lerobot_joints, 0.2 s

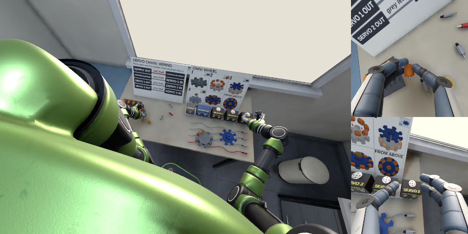R joints 9 7 91 51 -80 26, 658 -177 197, 82 21 -53, 41 -87 28, 43, tips 0 -30 145, 12 29 147, -12 29 147. L joints 61 -7 97 33 -101 -1, 373 488 87, 66 18 -73, -20 -90 -40, 10, tips 0 13 145, 12 -10 145, -12 -17 147. Torso joints 754. Base. Camera 86 33 939, 38 23 -90, 52 -85 0
{"right_j1.pos": 8.8, "right_j2.pos": 6.9, "right_j3.pos": 90.8, "right_j4.pos": 51.1, "right_j5.pos": -80.4, "right_j6.pos": 25.9, "right_grip.pos": 34, "right_thumb_x.pos": 0.0, "right_thumb_y.pos": -30.2, "right_thumb_z.pos": 145.0, "right_index_x.pos": 11.5, "right_index_y.pos": 29.4, "right_index_z.pos": 147.1, "right_middle_x.pos": -11.5, "right_middle_y.pos": 29.4, "right_middle_z.pos": 147.1, "left_j1.pos": 61.3, "left_j2.pos": -7.4, "left_j3.pos": 97.0, "left_j4.pos": 33.4, "left_j5.pos": -101.5, "left_j6.pos": -0.7, "left_grip.pos": 8, "left_thumb_x.pos": 0.0, "left_thumb_y.pos": 13.3, "left_thumb_z.pos": 145.1, "left_index_x.pos": 11.5, "left_index_y.pos": -10.4, "left_index_z.pos": 145.1, "left_middle_x.pos": -11.5, "left_middle_y.pos": -16.8, "left_middle_z.pos": 147.0, "t1.pos": 754.2, "forward.pos": 0.0, "left.pos": 0.0, "turn_left.pos": 0.0}

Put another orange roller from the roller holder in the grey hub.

{"right_j1.pos": 8.8, "right_j2.pos": 6.9, "right_j3.pos": 90.8, "right_j4.pos": 51.1, "right_j5.pos": -80.4, "right_j6.pos": 25.8, "right_grip.pos": 34, "right_thumb_x.pos": 0.0, "right_thumb_y.pos": -30.5, "right_thumb_z.pos": 145.1, "right_index_x.pos": 11.5, "right_index_y.pos": 29.3, "right_index_z.pos": 147.1, "right_middle_x.pos": -11.5, "right_middle_y.pos": 29.3, "right_middle_z.pos": 147.1, "left_j1.pos": 50.9, "left_j2.pos": -10.4, "left_j3.pos": 100.2, "left_j4.pos": 33.4, "left_j5.pos": -105.9, "left_j6.pos": 0.8, "left_grip.pos": 0, "left_thumb_x.pos": 0.0, "left_thumb_y.pos": 5.3, "left_thumb_z.pos": 142.1, "left_index_x.pos": 11.5, "left_index_y.pos": -8.1, "left_index_z.pos": 143.5, "left_middle_x.pos": -11.5, "left_middle_y.pos": -5.8, "left_middle_z.pos": 143.1, "t1.pos": 754.2, "forward.pos": 0.0, "left.pos": 0.0, "turn_left.pos": 0.0}
